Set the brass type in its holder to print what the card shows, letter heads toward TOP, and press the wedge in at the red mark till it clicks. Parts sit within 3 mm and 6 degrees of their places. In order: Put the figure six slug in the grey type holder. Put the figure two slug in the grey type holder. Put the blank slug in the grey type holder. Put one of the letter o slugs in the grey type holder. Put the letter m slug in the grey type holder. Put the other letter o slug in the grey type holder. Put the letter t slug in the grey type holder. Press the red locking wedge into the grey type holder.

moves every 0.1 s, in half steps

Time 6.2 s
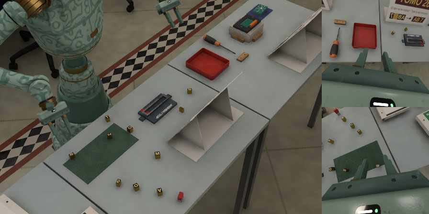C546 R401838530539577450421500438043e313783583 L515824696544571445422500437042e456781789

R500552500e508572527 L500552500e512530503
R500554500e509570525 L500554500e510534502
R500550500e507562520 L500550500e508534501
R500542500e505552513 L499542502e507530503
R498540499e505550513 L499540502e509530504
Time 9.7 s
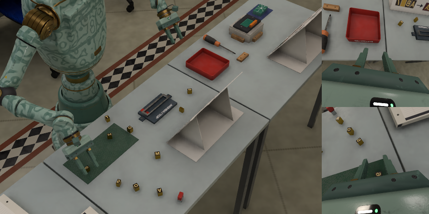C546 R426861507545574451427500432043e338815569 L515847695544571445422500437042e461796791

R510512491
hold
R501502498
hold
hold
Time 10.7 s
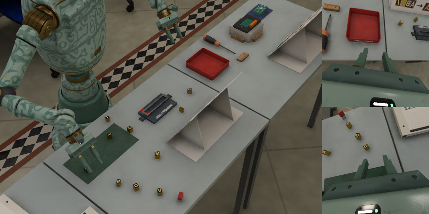C546 R432853506551574456435500424043e340811564 L515846696545571445422500437042e461796791

R593488488501446498500
R592512486499446497500
R578526489497456497500
R554536494499470497500
R536536497499482497500
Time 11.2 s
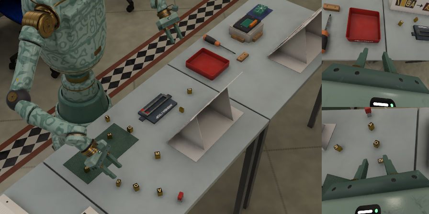C546 R452859503565573478468500405043e357808555 L515847696544571445422500437042e461796791

R520528499
R509518499500498500500
R503508499
hold
hold
hold
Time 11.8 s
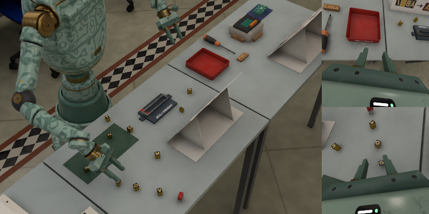C546 R454862503566572479470500405043e361811556 L515847696544571445422500437042e461796791

R491500494500510500500
R486502486500518500500
R485512483500522500500
R488522487500520500500
R492524493500512500500
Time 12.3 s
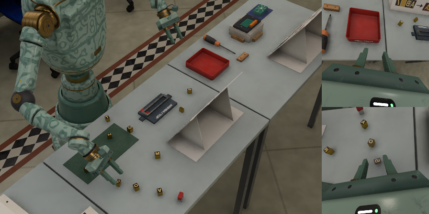C546 R451865500562573470457500410043e360812558 L515847696544571445422500437042e461796791

R497516497
R500510500
hold
hold
R499498502500500500460
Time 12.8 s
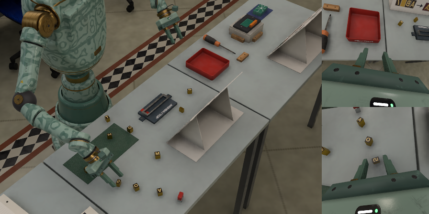C546 R451868500562572469455500411043e361813558 L515847696544571445422500437042e461796791

R499498502500500500460
R498498499500500500465
hold
hold
R500500500
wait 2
R500486500
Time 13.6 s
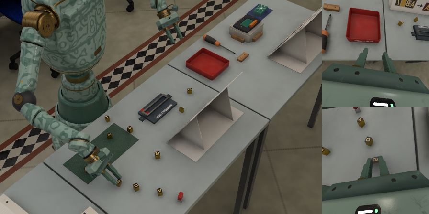C546 R451867500562572469455500411020e361813558 L515847696544571445422500437042e461796791

R499470502
R503442508498498499500e484482491
R507424520500494500500e481476488
R519420542500484500500e483472484
R535432568500476500500
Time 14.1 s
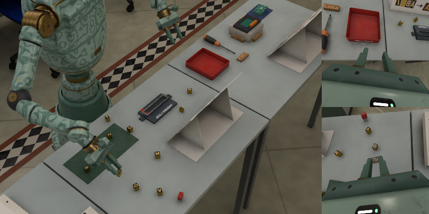C546 R453853504563572472460500408020e357808556 L515847696545571445422500437042e461796791

R549456593500466500500
R555478609500460500500
R558494617500458500500
R560498617500458500500
R559498619500456500500
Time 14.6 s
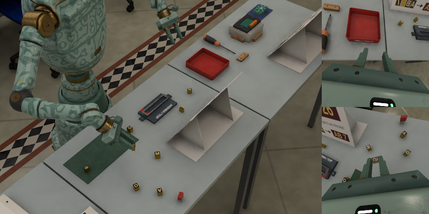C546 R467847531569572494492499400020e361808555 L515847696545571445422500437042e461796791

R559498619501456498500
R559498621501456498500e556528516
R556498618500458500500e562528519
R557498616500458500500
R557498616500458500500
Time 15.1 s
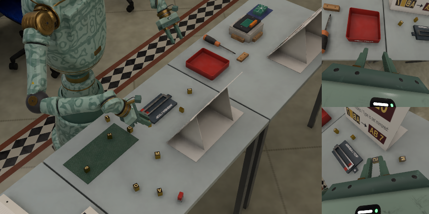C546 R483847562566572521530499405020e375815559 L515847696545571445422500437042e461796791

R556498618500458500500
R553498614500460500500
R553500614500458500500
R551502609500460500500
R547512601500464500500
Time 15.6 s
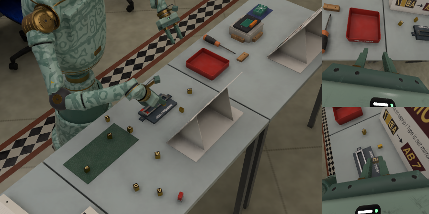C546 R497847592553572544564500423020e397817566 L515847696545571445422500437042e461796791

R540524588500472500500e567512549
R529534566500480500500
R521538543500488500500
R513530522500494500500
R504520510
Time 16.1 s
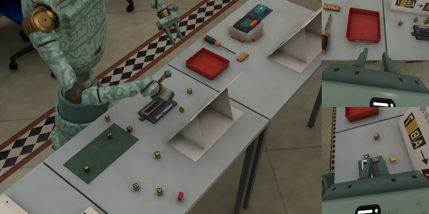C546 R505856608545572553576500435020e409820576 L515847696544571445422500437042e461796791

R500510504
hold
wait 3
R498498499
R498496499
hold
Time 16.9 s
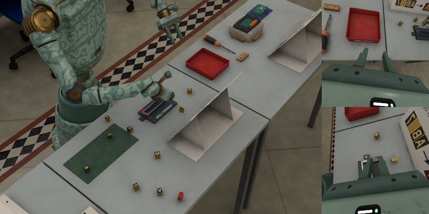C546 R505857609545572553576500435020e409820577 L515847696544571445422500437042e461796791

hold
hold
R498486499
R496470494
R485456472500508500500
R472454446500518500500
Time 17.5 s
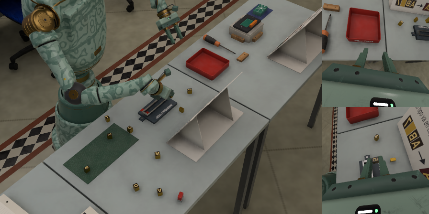C546 R504851606546572551575500433020e407819573 L515847696544571445422500437042e461796791

R459470416501528498500
R450488395501534498500
R446498389502536501500
R446500388502536501500e420494468
R445500385500536500500e422492475
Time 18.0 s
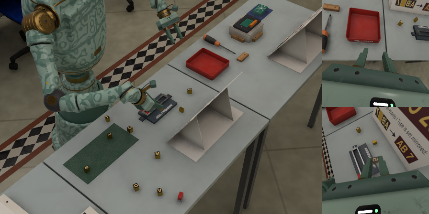C546 R491848580559572536552500414020e388817562 L515847696544571445422500437042e461796791

R445500385500536500500
R445498385500538500500
R443500384500538500500
R443500386500538500500
R443500384500538500500
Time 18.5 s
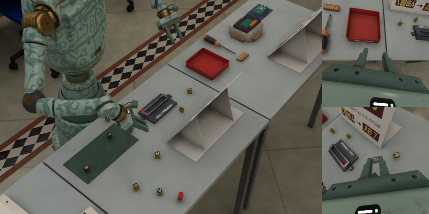C546 R477848549568572514520500402020e369812556 L515847696544571445422500437042e461796791

R442500383500538500500
R442500383500538500500e457482493
R443500384500536500500
R445504387500536500500
R449518397498532499500
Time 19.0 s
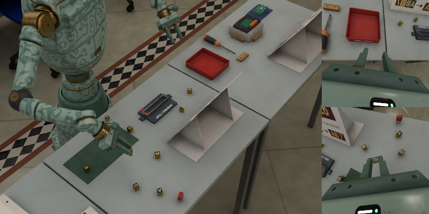C546 R462848519569572491487501401020e359806554 L515847696544571445422500437042e461796791

R454532412498528499500
R465546432500520500500
R474556448500514500500
R482556465500508500500
R488548476
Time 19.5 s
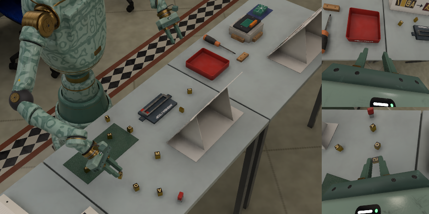C546 R453860501566572480471500404020e360809556 L515847696544571445422500437042e461796791

R493534486500502500500
R497522492
R497516497
R500516500
R501514503500502500500
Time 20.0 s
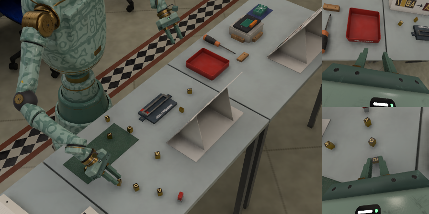C546 R451866499566572479470500405020e362812557 L515847696544571445422500437042e461796791

R502508501
R500502500
hold
hold
hold
R500500500500500500514
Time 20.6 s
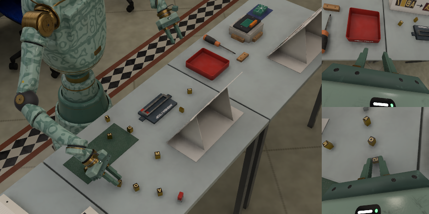C546 R452868499566572479469500405021e363812558 L515847696544571445422500437042e461796791

hold
R500500500
hold
R499498502
R499488502
R497472501
R492450503499502502500
